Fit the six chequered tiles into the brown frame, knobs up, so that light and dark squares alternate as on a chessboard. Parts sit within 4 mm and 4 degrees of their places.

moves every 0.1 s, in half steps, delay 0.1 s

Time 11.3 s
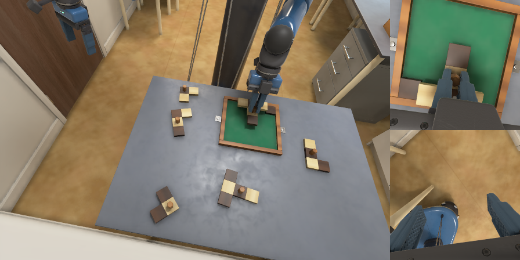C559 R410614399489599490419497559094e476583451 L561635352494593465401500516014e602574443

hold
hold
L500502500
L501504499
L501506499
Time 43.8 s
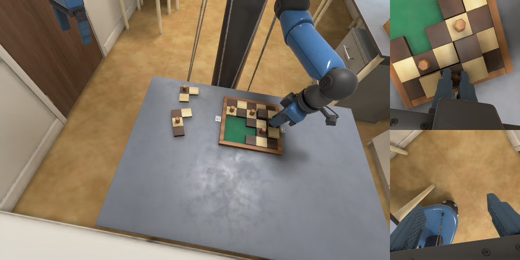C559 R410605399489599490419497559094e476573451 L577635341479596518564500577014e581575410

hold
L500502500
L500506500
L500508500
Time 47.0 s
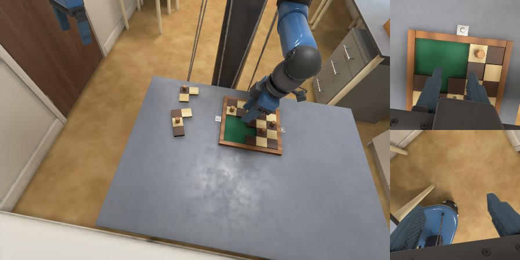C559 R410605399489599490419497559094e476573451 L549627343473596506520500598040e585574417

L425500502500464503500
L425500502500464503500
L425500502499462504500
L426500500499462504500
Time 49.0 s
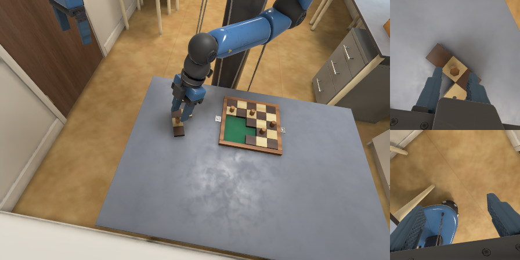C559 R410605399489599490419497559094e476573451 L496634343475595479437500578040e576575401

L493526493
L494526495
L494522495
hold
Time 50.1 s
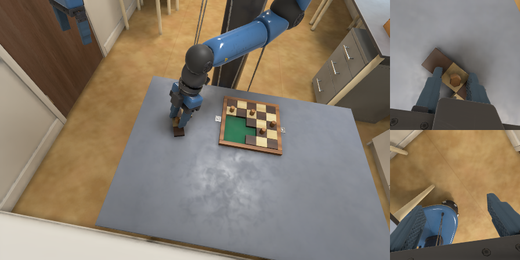C559 R410605399489599490419497559094e476573451 L495640342475595479437500578040e574575400

hold
hold
hold
hold
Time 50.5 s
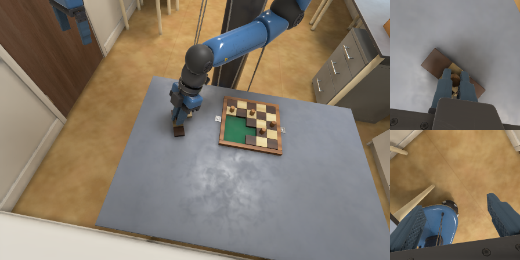C559 R410605399489599490419497559094e476573451 L495640342475595479437500578014e574575400

L501496501
L504486501500502500500
L511472500
L534460496500506500500
L559458495500512500500
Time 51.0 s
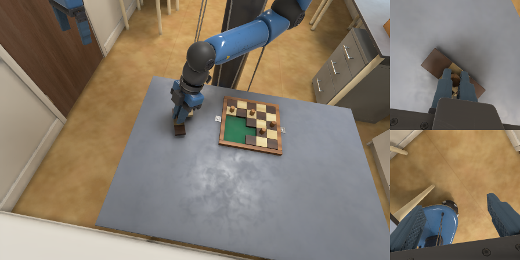C559 R410605399489599490419497559094e476573451 L496637342475595480438500578014e576575400

L582470494500516500500
L596484490500520500500
L601494490500520500500
L600500492500520500500
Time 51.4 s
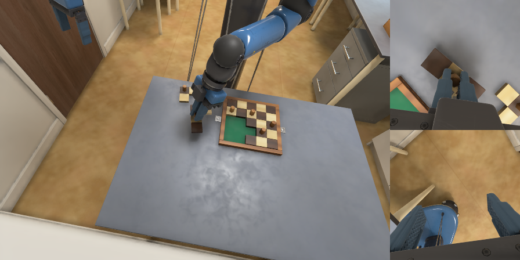C559 R410604399489599490419497559094e476573451 L516630340471594484450499586014e586575410

L596504490499520499500
L589506492500518497500
L568512494500512497500
L542518495499508499500
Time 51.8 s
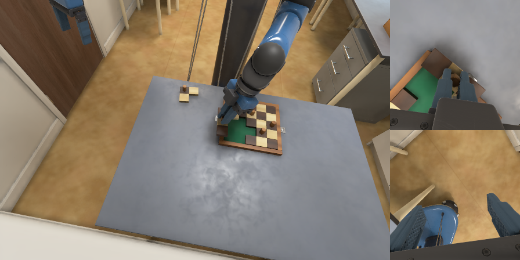C559 R410604399489599490419497559094e476573451 L536631338470594488462500593014e587574418

L521520498
L506516500
L500508500
hold
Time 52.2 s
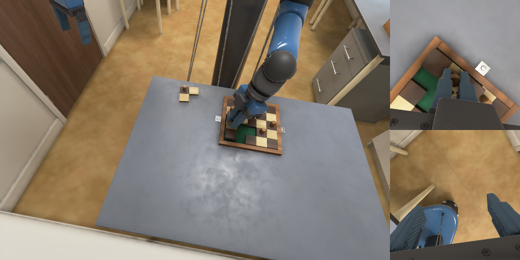C559 R410605399489599490419497559094e476573451 L540635337470595488465500594014e587574419

hold
L500502500
L500504500501500501500
L500506500
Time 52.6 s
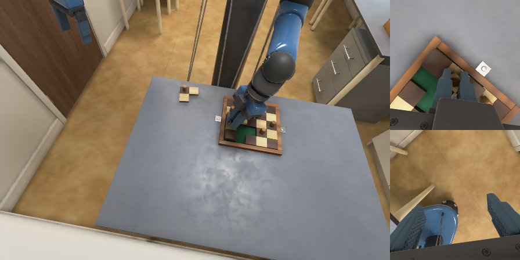C559 R410605399489599490419497559094e476573451 L540635337469595489465500594014e587574418

L500508500
L500508500
L500508500
L500510500
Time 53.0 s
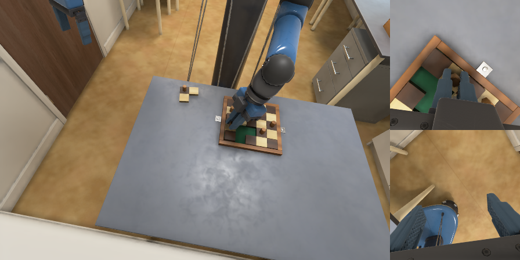C559 R410605399489599490419497559094e476573451 L540637337469594489465499594014e587574418

L500510500
L500506500
hold
hold
L500500500500500500526
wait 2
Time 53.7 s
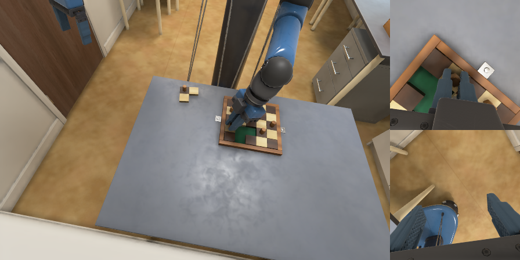C559 R410605399489599490419497559094e476573451 L540639337469595489465500594014e587574418

hold
hold
hold
L500492500
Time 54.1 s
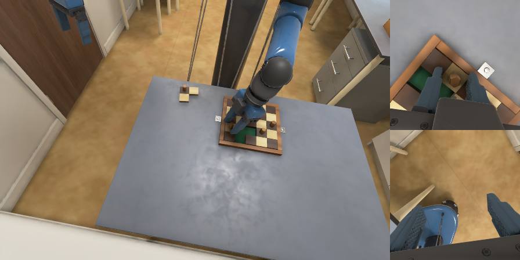C559 R410605399489599490419497559094e476573451 L540639337469595489465500594040e587574418

L500476500
L495460506
L487450518
L470456535500498500500
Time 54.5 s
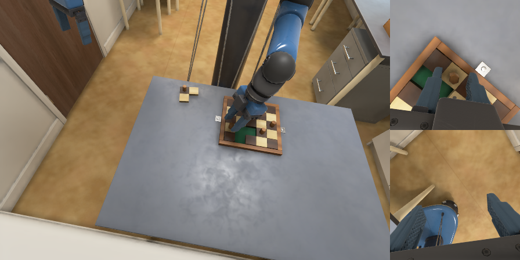C559 R410605399489599490419497559094e476573451 L539634338469594489464500593040e587574419

L453474554500494500500
L442490569501492499500
L437496575501492499500
L435500576500492500500
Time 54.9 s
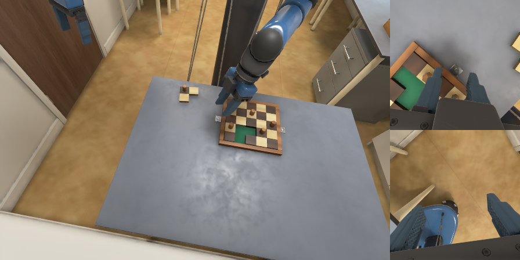C559 R410605399489599490419497559094e476573451 L528627351471595487460500592040e596573421

L435502576500492500500
L434502578503494500500
L432502576503494500500
L436510569501492501500
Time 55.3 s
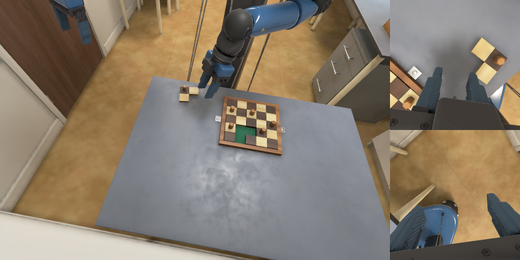C559 R410604399489599490419497559094e476573451 L514627369473595486455500589040e600573414

L440522556501494501500
L454526539503496500500
L474522520
L490516505
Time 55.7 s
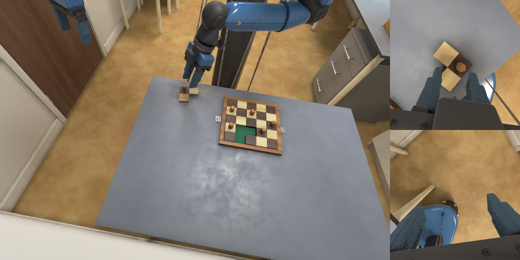C559 R410605399489599490419497559094e476573451 L503631379473595485451500587040e596574409

L497506500
hold
hold
hold
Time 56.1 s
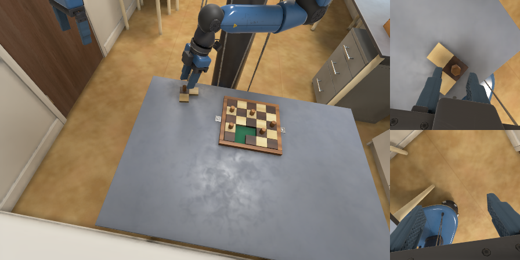C559 R410604399489599490419497559094e476573451 L502633380473595486451499587040e595574408

L497502500
L497508500
L494518497
L490526496
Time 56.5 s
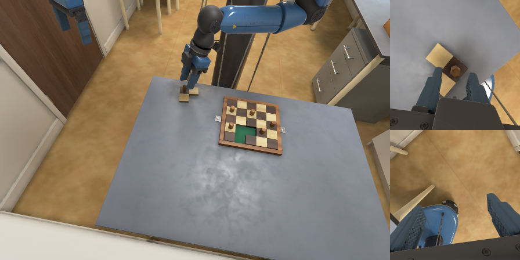C559 R410605399489599490419497559094e476573451 L501635380473595486451499587040e594574408

L490526496500498500500
L494522497
L499512499
hold
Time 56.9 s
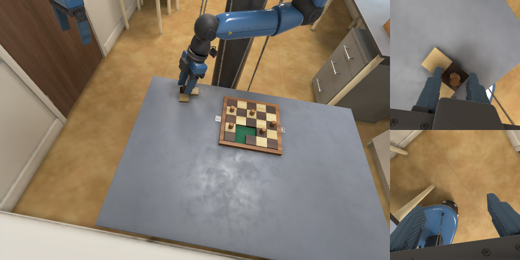C559 R410605399489599490419497559094e476573451 L500640379473595485450499587040e592575408

L500500500
hold
L500500500500500500460
hold
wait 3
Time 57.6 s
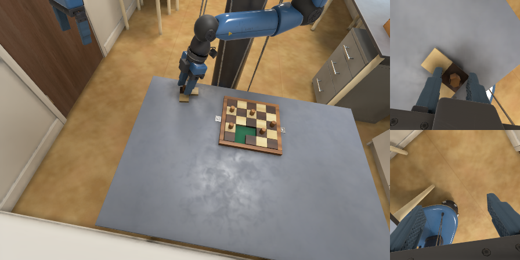C559 R410605399489599490419497559094e476573451 L499640379473595485450499587026e592575408

hold
hold
hold
L500496500
L503482497
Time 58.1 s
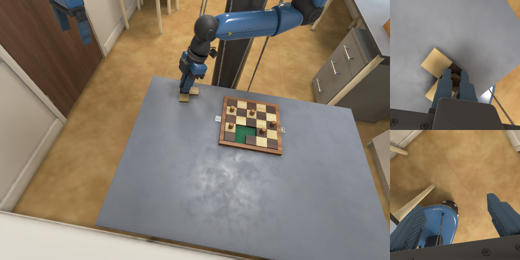C559 R410605399489599490419497559094e476573451 L500640379473595485450499587014e592575408

L510464493499502499500
L527448476
L548442460500504500500
L566456446500506500500
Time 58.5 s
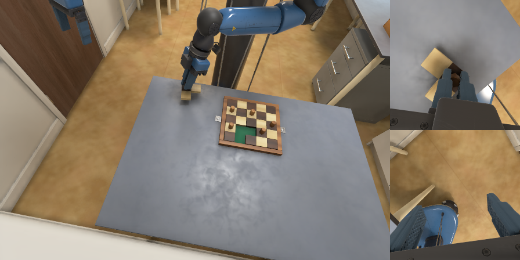C559 R410605399489599490419497559094e476573451 L504631375473595485452500588014e596574410

L575474436500506500500
L579486432500508500500
L582492431499508499500
L581494430499506499500
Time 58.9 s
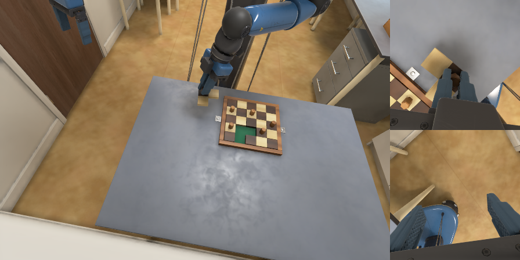C559 R410604399489599490419497559094e476573451 L521625361472595488457499590014e598572420

L581494430499506499500
L581498430499508499500
L581506433499508499500
L571524440499506499500
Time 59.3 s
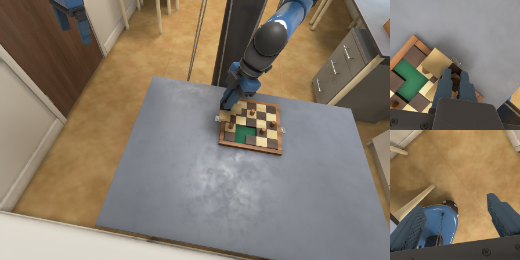C559 R410605399489599490419497559094e476573451 L538625345471595489462499593014e590573423

L556542451499504499500
L534546469
L515536487
L506520497
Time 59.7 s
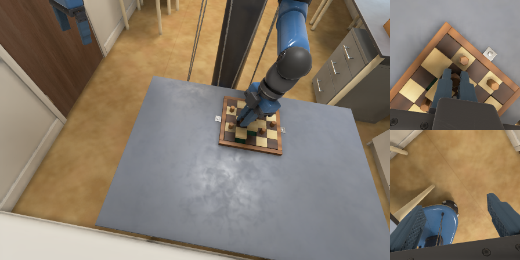C559 R410605399489599490419497559094e476573451 L549633336471595490465499594014e586574420

hold
hold
hold
L499504499
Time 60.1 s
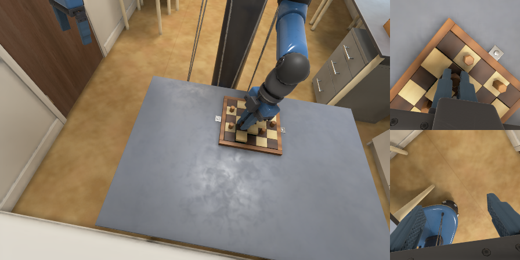C559 R410605399489599490419497559094e476573451 L549635336472595489465500593014e586574420

L499506499
L499506499
L499508501
L500510503
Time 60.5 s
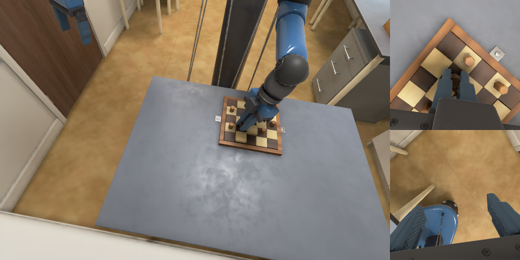C559 R410605399489599490419497559094e476573451 L549636336472595489465500594014e586574419

L501510501
L500510500
L499508499
L500506500
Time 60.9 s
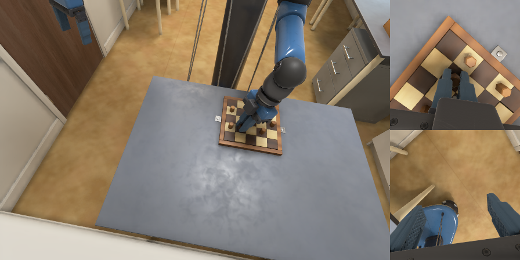C559 R410605399489599490419497559094e476573451 L549638336472595489465500594014e586574419

hold
hold
L501502501500500500526
hold
hold
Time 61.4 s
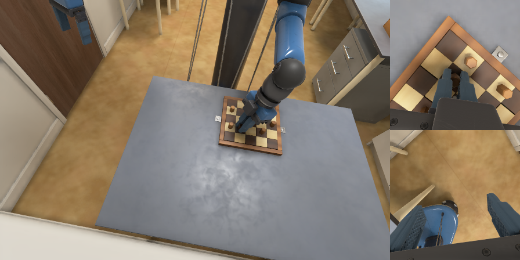C559 R410605399489599490419497559094e476573451 L549639336471595489465500594014e586574419

hold
L500500500
hold
L500490500
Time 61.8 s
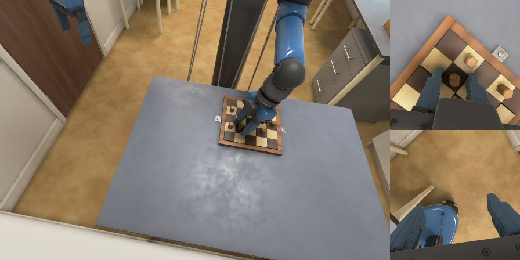C559 R410605399489599490419497559094e476573451 L549639336471595489465500594040e586574419

L500474500
L503458497500498500500
L508444494500494503500
L515448489500486503500
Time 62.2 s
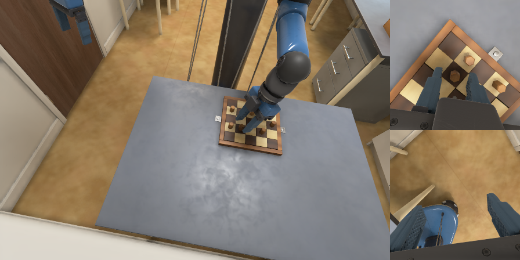C559 R410605399489599490419497559094e476573451 L549630335471595488463500593040e585574420

L523466483499476501500
L532480477497468503500
L534488477499466504500
L536492476497466503500
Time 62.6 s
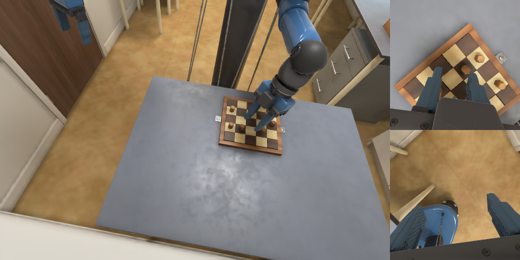C559 R410605399489599490419497559094e476573451 L556624331472594481443499582040e584574421

L536492476497466503500
L536492476497466503500
L536492476496464502500
L536492476497466500500
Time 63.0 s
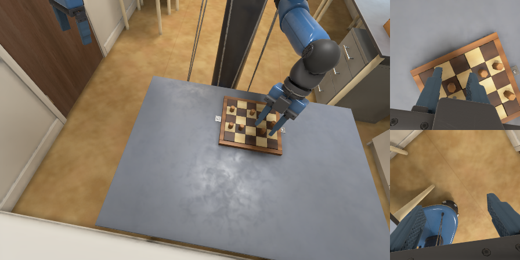C559 R410605399489599490419497559094e476573451 L564623325476593472423500564040e583574421

L534492477497468500500
L529492480496472502500
L519494488499482501500
L511498494500490500500
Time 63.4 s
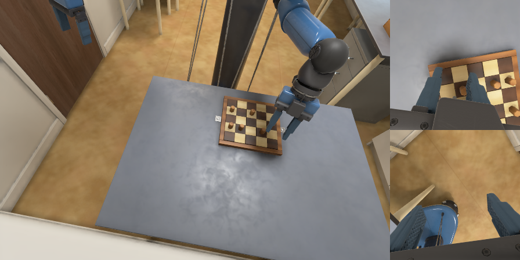C559 R410605399489599490419497559094e476573451 L570621321481592466412500547040e582574421

hold
hold
L500498500
hold
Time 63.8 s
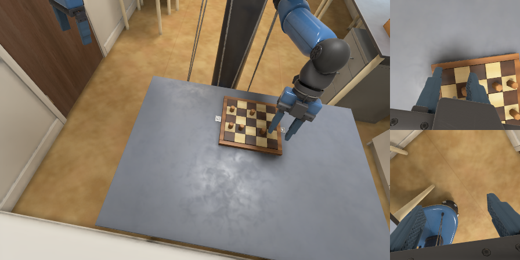C559 R410605399489599490419497559094e476573451 L570621321482592466411500545040e582574421

hold
hold
L500500500
hold
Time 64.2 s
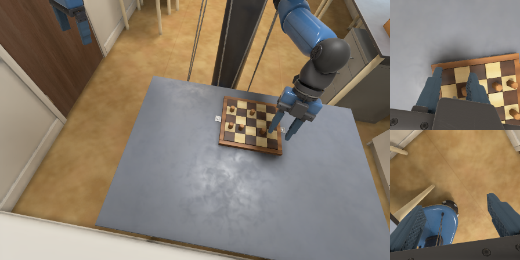C559 R410605399489599490419497559094e476573451 L570621321482592466411500545040e582574421

hold
hold
hold
hold
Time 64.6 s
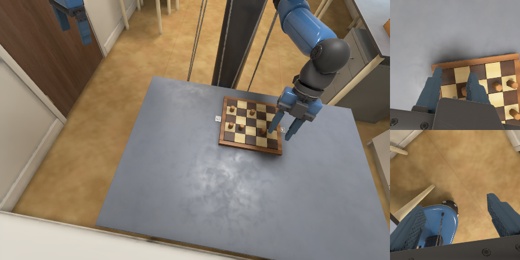C559 R410605399489599490419497559094e476573451 L570621321482592466411500545040e582574421

done
